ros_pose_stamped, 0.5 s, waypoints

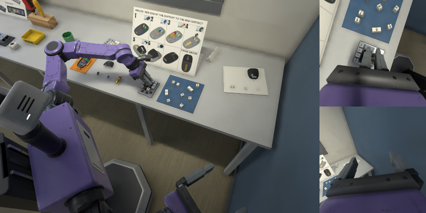R 410 -366 442, 100 3 -7, 3 -100 6, 94. L 497 264 80, 38 -34 -86, -68 -74 -1, 15. Camera 281 -379 915, 19 49 -85, 88 -47 -6
right_pose: {position: {x: 0.4103, y: -0.3659, z: 0.4423}, orientation: {x: 0.731, y: 0.032, z: 0.682, w: 0.010}}
right_gripper: {position: 0.0940}
left_pose: {position: {x: 0.4971, y: 0.2645, z: 0.0798}, orientation: {x: 0.899, y: -0.351, z: 0.245, w: 0.091}}
left_gripper: {position: 0.0147}

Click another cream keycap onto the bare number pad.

right_pose: {position: {x: 0.4106, y: -0.3659, z: 0.4422}, orientation: {x: 0.731, y: 0.031, z: 0.682, w: 0.011}}
left_pose: {position: {x: 0.4765, y: 0.2698, z: 0.0603}, orientation: {x: 0.858, y: -0.444, z: 0.232, w: 0.118}}
left_gripper: {position: 0.0094}
